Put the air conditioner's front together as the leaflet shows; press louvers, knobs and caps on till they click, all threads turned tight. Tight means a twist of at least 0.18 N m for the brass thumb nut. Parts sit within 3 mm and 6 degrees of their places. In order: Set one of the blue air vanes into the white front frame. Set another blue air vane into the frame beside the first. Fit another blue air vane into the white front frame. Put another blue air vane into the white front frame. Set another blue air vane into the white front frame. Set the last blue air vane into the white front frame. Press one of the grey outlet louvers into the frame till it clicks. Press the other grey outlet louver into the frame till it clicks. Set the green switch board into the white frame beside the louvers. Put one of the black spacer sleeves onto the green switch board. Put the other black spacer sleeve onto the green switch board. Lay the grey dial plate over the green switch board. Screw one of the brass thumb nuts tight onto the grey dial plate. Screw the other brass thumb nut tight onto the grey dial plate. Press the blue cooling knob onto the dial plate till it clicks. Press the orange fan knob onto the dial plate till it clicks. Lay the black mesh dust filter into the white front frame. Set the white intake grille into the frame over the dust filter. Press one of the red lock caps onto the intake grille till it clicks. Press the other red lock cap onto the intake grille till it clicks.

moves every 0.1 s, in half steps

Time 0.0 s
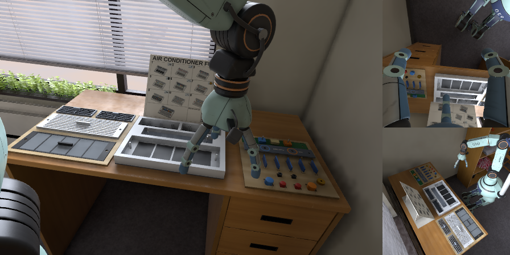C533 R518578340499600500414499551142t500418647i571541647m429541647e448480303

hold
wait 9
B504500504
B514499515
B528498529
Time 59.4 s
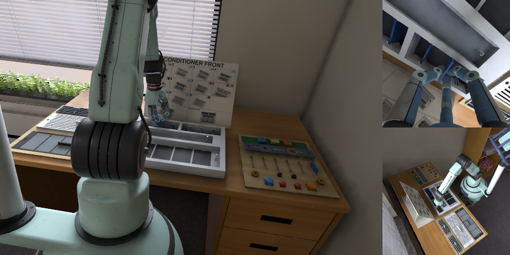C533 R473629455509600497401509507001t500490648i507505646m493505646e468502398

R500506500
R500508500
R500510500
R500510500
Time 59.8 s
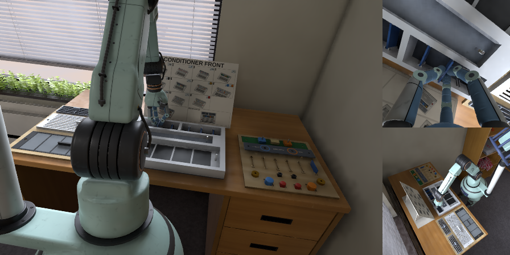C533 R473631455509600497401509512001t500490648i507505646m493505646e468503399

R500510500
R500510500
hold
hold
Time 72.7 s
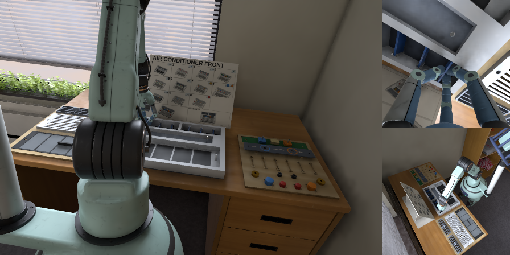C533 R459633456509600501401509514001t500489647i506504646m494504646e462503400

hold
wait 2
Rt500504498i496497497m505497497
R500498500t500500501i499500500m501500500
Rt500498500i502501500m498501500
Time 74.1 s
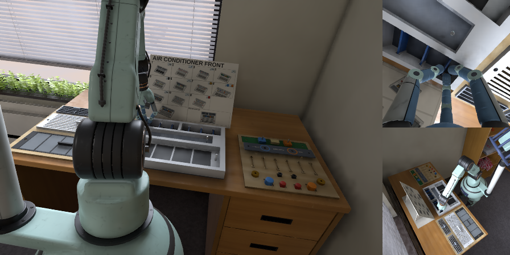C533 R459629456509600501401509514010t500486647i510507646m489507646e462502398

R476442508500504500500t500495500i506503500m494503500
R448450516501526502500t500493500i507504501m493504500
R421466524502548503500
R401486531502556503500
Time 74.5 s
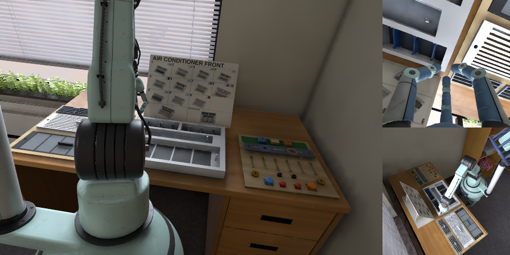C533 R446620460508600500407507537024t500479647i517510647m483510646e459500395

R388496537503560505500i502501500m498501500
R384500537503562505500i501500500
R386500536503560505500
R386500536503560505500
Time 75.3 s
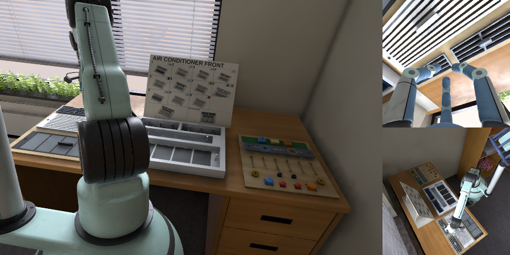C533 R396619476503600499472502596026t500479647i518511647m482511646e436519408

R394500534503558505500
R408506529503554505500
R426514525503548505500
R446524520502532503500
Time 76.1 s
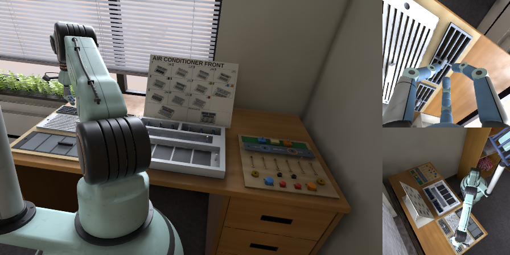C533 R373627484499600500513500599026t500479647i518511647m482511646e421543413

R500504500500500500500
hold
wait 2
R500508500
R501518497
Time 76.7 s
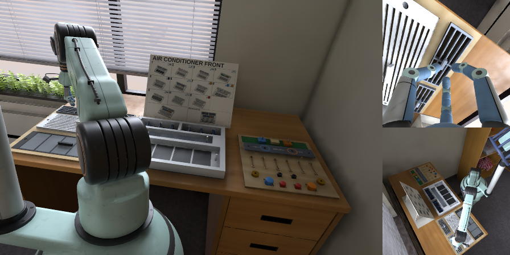C533 R373628483499600500513500599026t500479647i518511647m482511646e421543414

R501530497501500497500
R501534497
R501530497
R501518497
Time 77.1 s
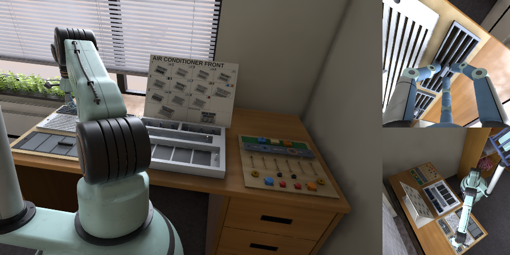C533 R373635483501600500513500599026t500479647i518511647m482511646e420546414

hold
R500502500
Rt500505500i495497500m504498500
hold
Rt500505500i495497500m504498500
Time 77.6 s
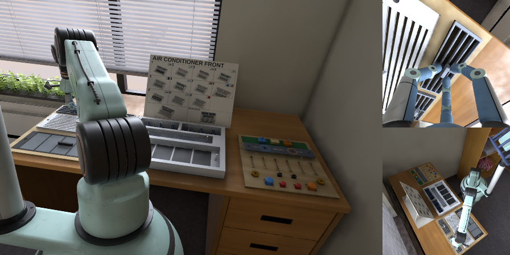C533 R373635482501600500513500599020t500482647i515509647m484510646e420546414

Rt500505500i495497500m504497500
Rt500505500i495497500m504497500
Rt500505500i499499499m504497500
Rt500500499m504497500
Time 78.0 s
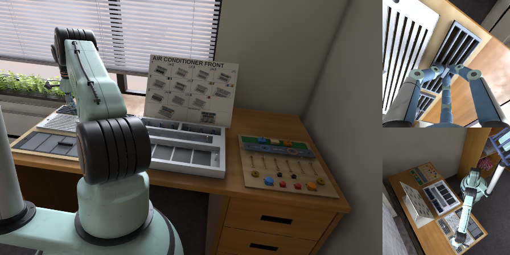C533 R373635482501600500513500599012t500486647i512508647m488507647e420546414

Rt500500499m505497500
Rm506496499
Rm506496499
Rm506496499
Rt500504498i496497498m506496496
Rt500513494i486492492m516490489
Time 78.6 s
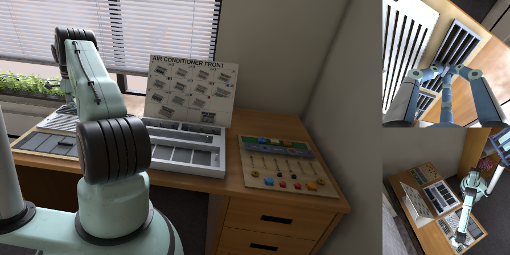C533 R373635483501600500513500599008t500485647i511506646m493506647e420546414

Rt500520489i478487485m524485481
Rt500521488i478487484m523484481
Rt500521488i481487485
Rm521484481
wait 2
R500490500
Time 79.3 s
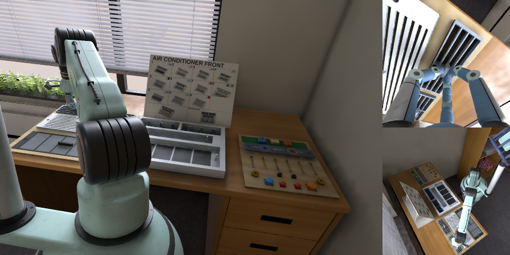C533 R373635482501600500513500599003t500487646i507505644m496505645e420546414

R500476500i482487486m520483482
R504452500
R514434496
R544428487
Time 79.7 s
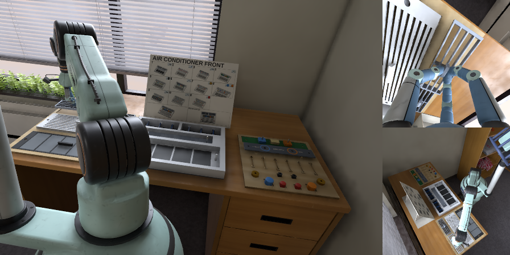C533 R374626482501600500513500599003t500487646i507505644m496505645e422540413

R574434479
R600458475498500501500
R611486471i482486486m519482483
R613500469497500499500
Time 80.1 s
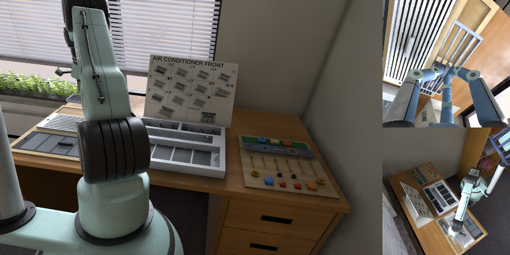C533 R394617477500600500513500599002t500487646i507505644m496505645e435520408

R616500470
R617500469
R617500469497500499500
R615500468
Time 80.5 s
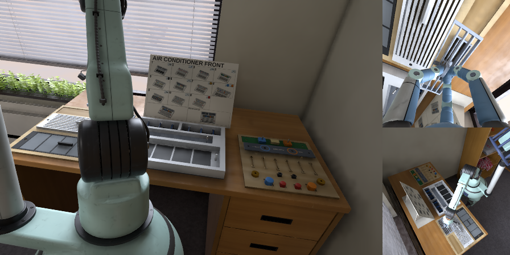C533 R419617470499600499513501599002t500487646i507505644m496505645e448508402

R617500469t500521487i483486486m519481482
R614500471
R614500471
R617500469497500499500
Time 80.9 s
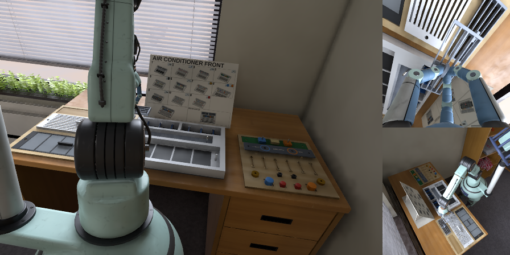C533 R445617464499600499513501599002t500487646i507505644m496505645e460500397

R613500469m518481483
R605506472
R593514475
R569526483
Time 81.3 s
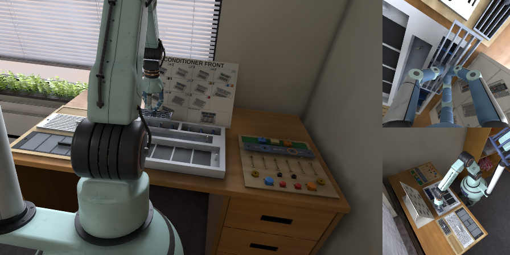C533 R468618457499600498513502599002t500487646i507505644m496505645e468498393

R543534490
R522532493t500522487i484486487
R508522497
hold
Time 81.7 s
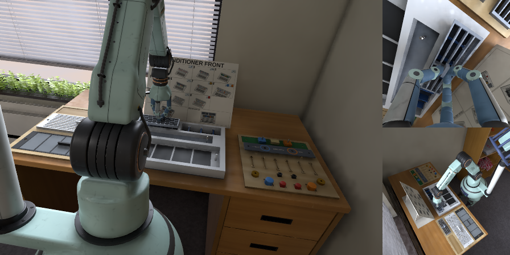C533 R474625456499600498513502599002t500487646i507505644m496505645e471500396

R498502501
R498500501m517480483
hold
hold
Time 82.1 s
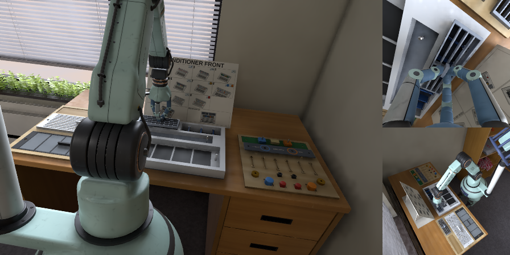C533 R474625456499600498513502599002t500487646i507505644m496505645e471500396

R500500500
R500502500497502499500i485486488m517480484
R500504500496504498500
R498506501
R500508500
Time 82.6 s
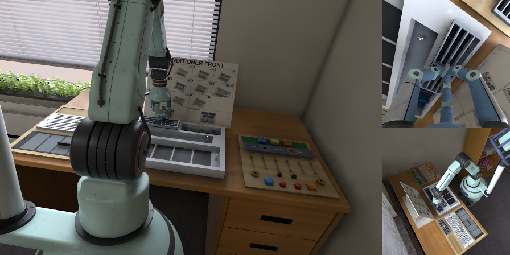C533 R474626456500600496515504599002t500487646i507505644m496504646e470501397

R500510500
R500510500
R500508500
R500508500t500523486i486486488m516480484
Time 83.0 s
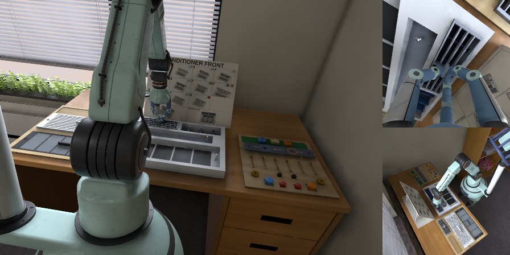C533 R474628456500600496515504599002t500487646i507504644m496504646e471502398

R500508500
R500508500
hold
R500500500
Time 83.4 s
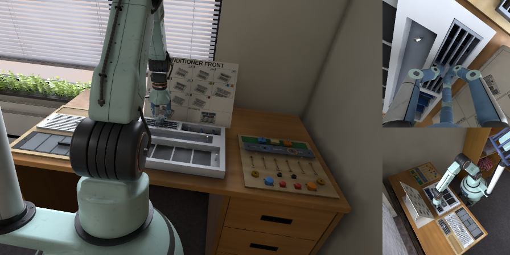C533 R474629456500600496515504599002t500486646i507504644m496504646e471502399

hold
Ri487487489m515479484
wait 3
R500504500
R499508498
R499514498
R499520498
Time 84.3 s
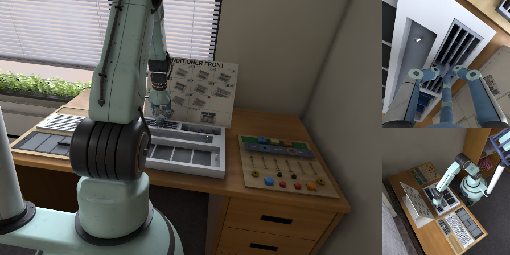C533 R474629456500600497515503599002t500487646i507504644m496504646e471502399

R499526498498500501500t500521488i480488484m522485480
R499530498
R499532498
R500532500
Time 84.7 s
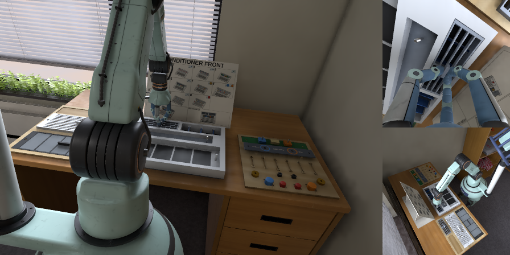C533 R474630456500600496515504599002t500488645i506506644m496506645e471503399

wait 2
R500528500
R500522500
R500516500
R500508500
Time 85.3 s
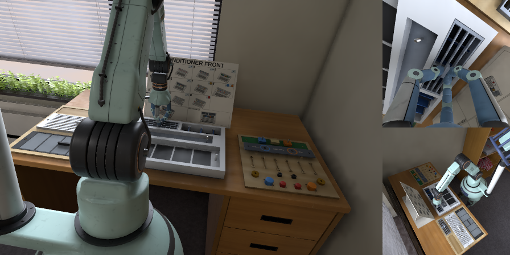C533 R474630456500600496515504599002t500487645i506505644m496505645e471503399

R500504500
R500500500
hold
R500500500t500520489i481487485m522484482
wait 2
R500498500t500510495i490493493m512492492
Rt500500499i499500500m500500499
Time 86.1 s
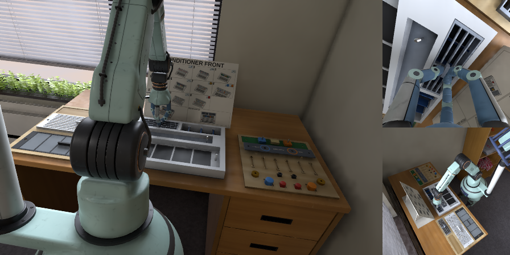C533 R474629456500600496515504599003t500487646i507506644m495506645e471502399

Rt500498500i502501500m498501500
Rt500496500i503502500m497502500
Rm497501500
Ri502501500
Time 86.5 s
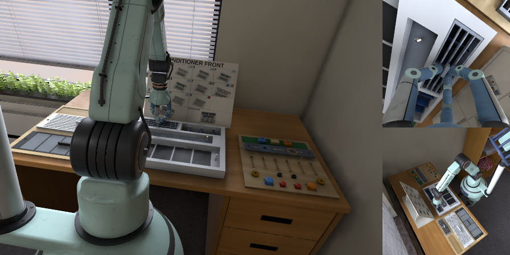C533 R474629456500600496515504599011t500483646i509508644m492508645e471502399

R500498500t500501500
R500490500
R498478501t500498500i504501500m494503500
R486462504t500497500i506502501m492503500
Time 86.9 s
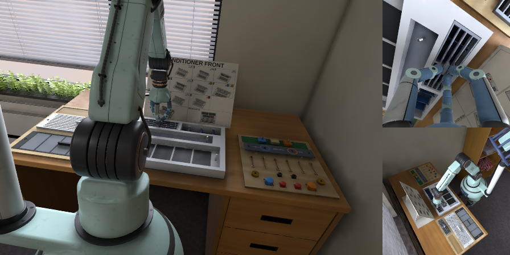C533 R474626456500600496515504599015t500482646i512508644m489509645e471501397

R467452511t500496501i506502502m492502501
R435466524502500499500i505502502
R407484537503498501500m497500501
R392496542503498501500t500499500
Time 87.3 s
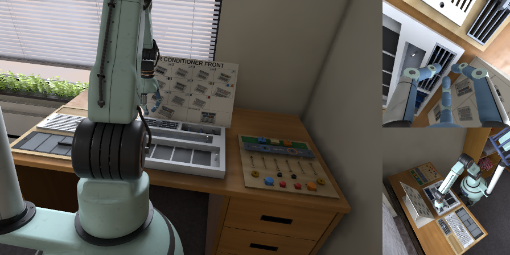C533 R461620461500600497514503599024t500479647i517510646m483510646e465500396

R388498544
R387500542503500501500i501500500
R392502542504498502500
R397506539504498502500
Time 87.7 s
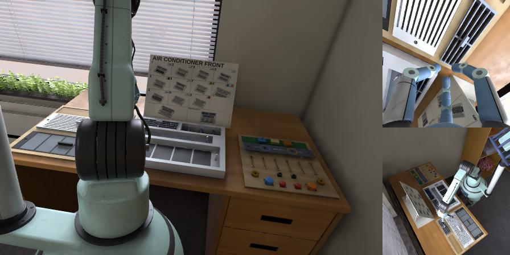C533 R434620471500600499513501599025t500479647i518511646m482510646e455506402

R412512534
R433524525
R457532518
R478530509
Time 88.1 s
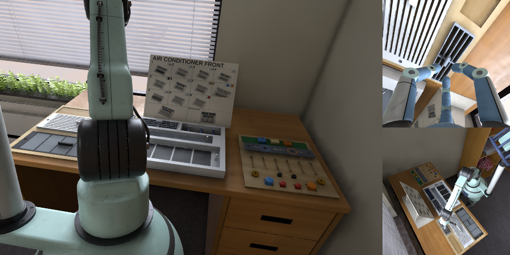C533 R421625476500600499513501599025t500479647i518511646m482510646e447514408

R493522504
hold
R500504500
hold
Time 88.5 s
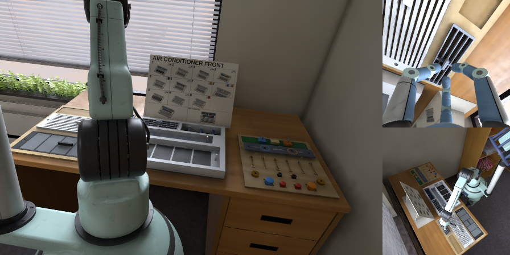C533 R420627476500600500513500599025t500479647i518511646m482510646e447515409

hold
hold
R501508502
R501518502
R501528502502500499500
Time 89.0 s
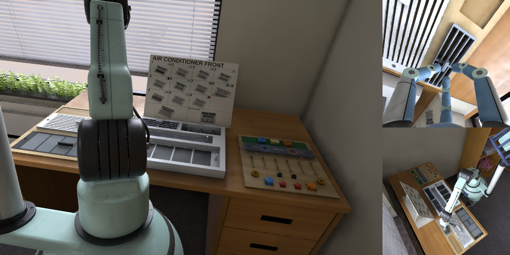C533 R420630476500600500513500599025t500479647i518511646m482510646e446517410

R500534500
R500528500
R500518500
R500508500
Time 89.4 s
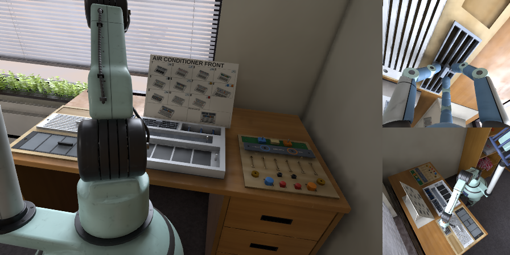C533 R420635476500600500513500599025t500479647i518511646m482510646e446519411

hold
Rt500505500i497498500m504498500
hold
Rt500505500i497498500m504498500
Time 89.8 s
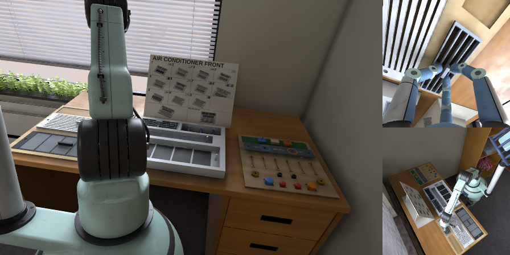C533 R420635476500600500513500599019t500483647i516509646m485509647e446519411

Rt500505500i496498500m504497500
Rt500505500m504497500
Rt500505500i496498500m500499500
Rt500500499i496497500
Rt500508496i491494495m511493494
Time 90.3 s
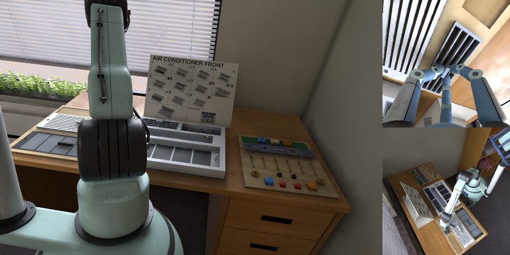C533 R420635476500600500513500599013t500486647i513508647m486508647e446519411

Rt500515491i483489488m521487486
Rt500522487i477486482m527484480
Ri482487486m519485485
Ri484487487m516485487
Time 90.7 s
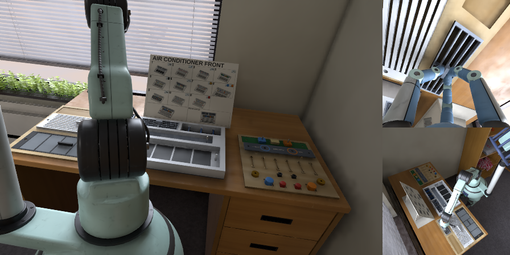C533 R420635476500600500513500599003t500488646i506506643m495506644e446519411

hold
Ri485486487m515485487
hold
Rm514484487
R500488500i486485487
R501472502
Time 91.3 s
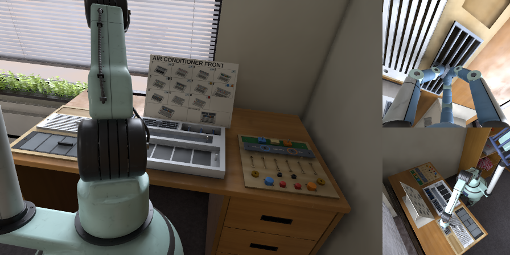C533 R420634476500600500513500599003t500488646i506506643m495506644e446519411

R508448497i486485488m513483488
R520428494
R556428484
R591442476498498501500
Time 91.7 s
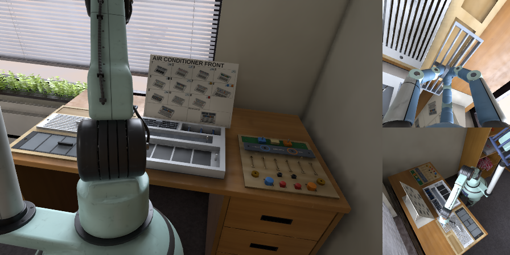C533 R426621475500600501513499599003t500488646i506506644m495506644e450510405

R611470471t500521487i487484488m512482488
R621492467497500499500
R625500466
R624500468497500499500t500522487i488484489m511482489
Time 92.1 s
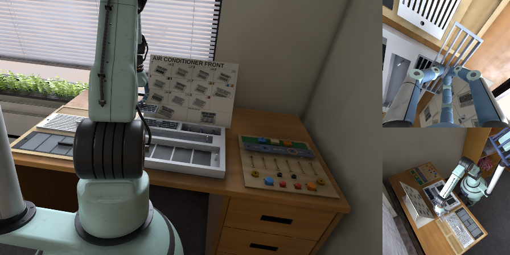C533 R452617468499600500513500599003t500487646i506506643m495505644e462502399

R625500466
R627500465497500499500
R625502466
R624502468496500498500
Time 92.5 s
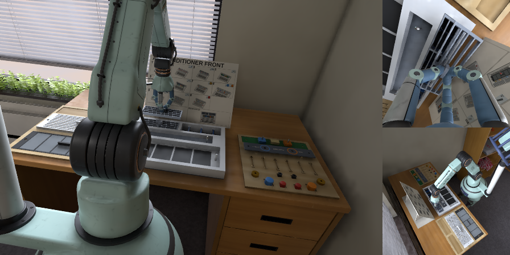C533 R479617461498600499513502599003t500487646i507505644m495505644e473499394

R622500469t500523486i489484489m510482489
R622500469497500499500
R617506469
R607512471497500499500i490484490m509481490
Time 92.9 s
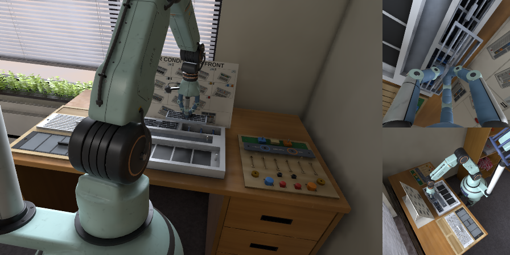C533 R506617454498600497513503599003t500487646i507505644m495505644e483499393

R581526478
R553536486
R526534493t500521488i482488485m519487484
R511522498
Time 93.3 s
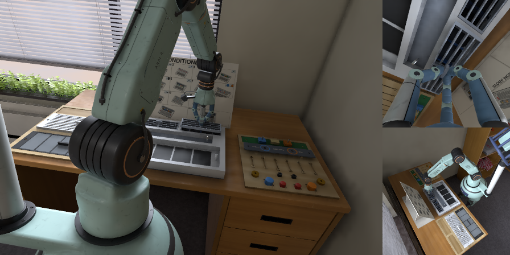C533 R519624450498600496513504599003t500487646i507505644m495505644e489503395

R502512499
R498504501
hold
hold
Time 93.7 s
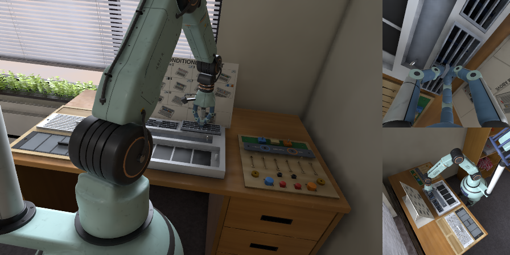C533 R519626450499600496513504599003t500488646i506506644m495506644e489504396

R500500500
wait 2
R500502500499502498500
R500504500498504497500
R500506500
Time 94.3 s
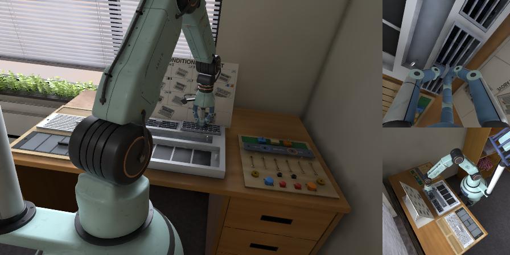C533 R519626450500600495514505599003t500488646i506506644m495506644e489504396

R500508500
R500510500
R500510500
R500510500
